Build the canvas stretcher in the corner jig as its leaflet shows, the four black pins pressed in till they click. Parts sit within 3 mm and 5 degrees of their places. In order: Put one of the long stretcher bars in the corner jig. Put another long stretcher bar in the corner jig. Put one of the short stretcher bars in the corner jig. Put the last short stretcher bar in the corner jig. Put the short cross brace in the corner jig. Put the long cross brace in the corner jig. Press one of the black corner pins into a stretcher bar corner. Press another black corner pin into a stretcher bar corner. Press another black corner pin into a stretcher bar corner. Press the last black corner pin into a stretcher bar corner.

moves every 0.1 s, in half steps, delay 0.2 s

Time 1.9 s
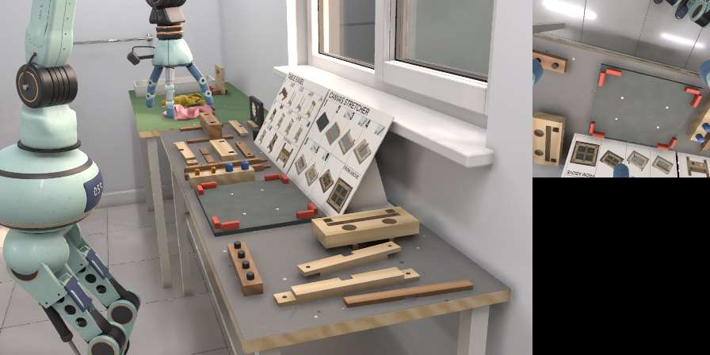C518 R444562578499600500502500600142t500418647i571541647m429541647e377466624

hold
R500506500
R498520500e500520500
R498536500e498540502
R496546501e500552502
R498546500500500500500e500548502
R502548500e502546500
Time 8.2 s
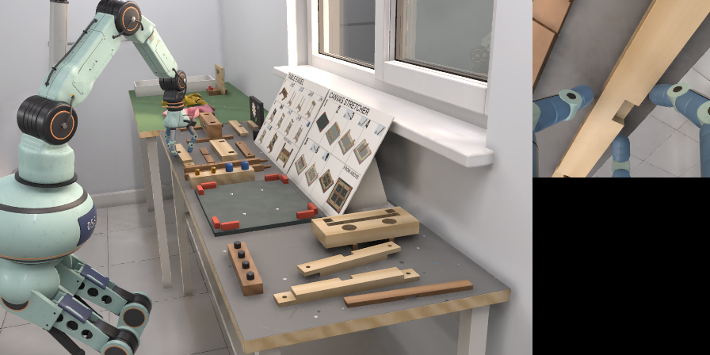C518 R414638749500600500405500468058t500463647i532518647m468518647e389516689

hold
R500500500t500506500i494497499m506497499
Rt500502500i497498499m503498499
Rt500505499i492495498m508495498
Rt500509497i487492496m513492496
Rt500513496i484491494m516491494
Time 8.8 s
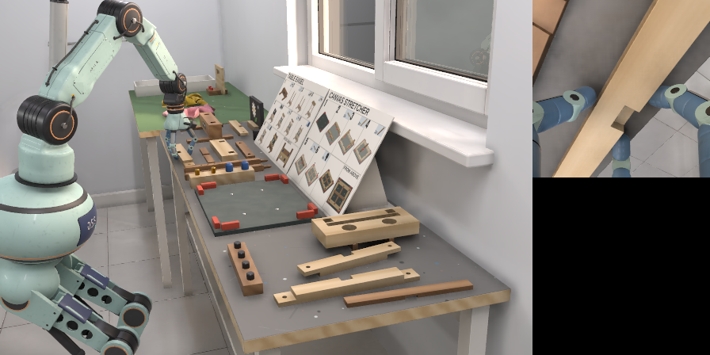C518 R414640749500600500405500468051t500467647i529517647m471517647e390517689

Ri489493496m511493496
R500496500t500515496i493492497m507492497
R500480500t500513496i494493497m506493497
R500460498500502500500
R504432485500512500500
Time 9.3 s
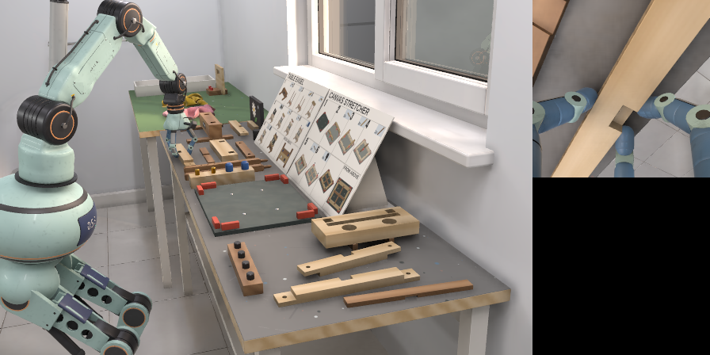C518 R414640749500600500405500468035t500468646i517514643m483514643e390517689

R510414468500524500500
R521426434500542500500
R532454402500558500500
R536480388498566502500
R536494386498568502500
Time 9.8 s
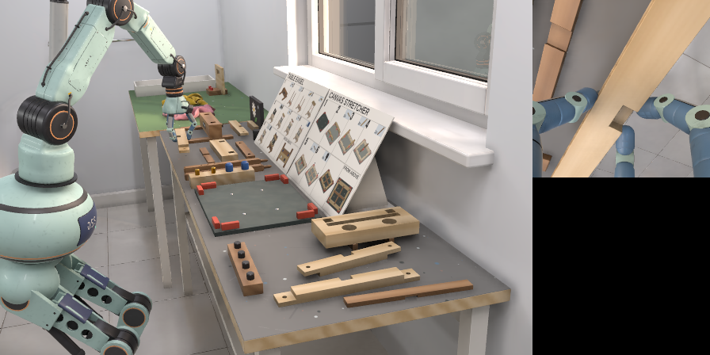C518 R416623741500600501401500486034t500468646i516514643m483514643e386506678

R537500390498570500500
R535502394498568500500i496492497m504492497
R533502396498568500500
R533500396498568500500
R534500398498570500500
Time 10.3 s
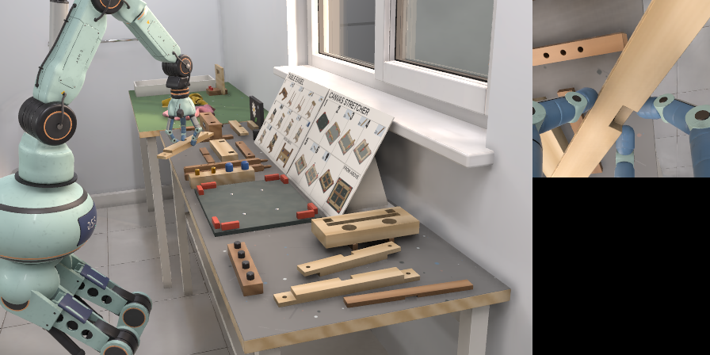C518 R426620711500600501412499547034t500468646i516514643m484514643e385498660

R532500402498570500500
R533500404498568500500
R532502402498568500500
R532500402498568498500
R532500402498568500500
